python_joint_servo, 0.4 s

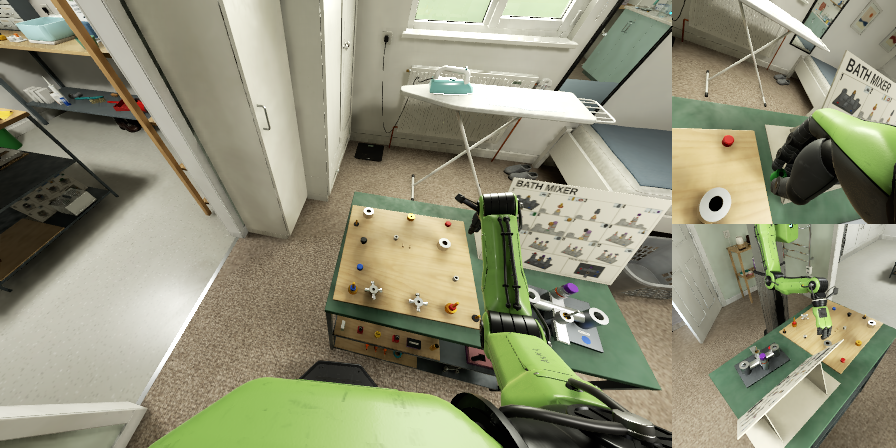R joints 27 25 81 -80 39, 595 -408 138, 0 0 -100, 71 -71 0, 6, tips 15 34 124, 23 56 125, 6 55 126, -10 42 57. Torso joints 786. Base. Camera 124 6 734, 60 5 -80, 9 -100 0
arm.servo_j([0.466, 0.439, 1.418, -1.398, 0.685])
arm.gripper.move(0.006)
arm.move_thumb(0.015, 0.034, 0.124)
arm.move_index(0.023, 0.056, 0.125)
arm.move_middle(0.006, 0.055, 0.126)
arm.move_ring(-0.010, 0.042, 0.057)
torso.move(0.786)
base.move(0.000, 0.000, 0.000)

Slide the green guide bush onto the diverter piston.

arm.servo_j([0.464, 0.441, 1.419, -1.397, 0.685])
arm.gripper.move(0.000)
arm.move_thumb(0.016, 0.041, 0.122)
arm.move_index(0.022, 0.051, 0.124)
arm.move_middle(0.006, 0.051, 0.124)
base.move(0.000, 0.000, -0.119)
